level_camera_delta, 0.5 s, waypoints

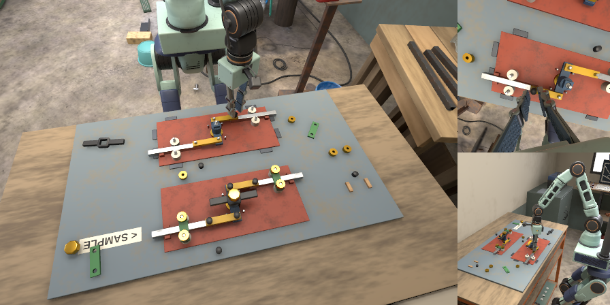R 34 536 492, 0 100 0, -74 0 -67, 21. Base. Camera 615, 2 85 52, 100 -2 0

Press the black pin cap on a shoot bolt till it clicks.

R500500500500500500479 B500500500
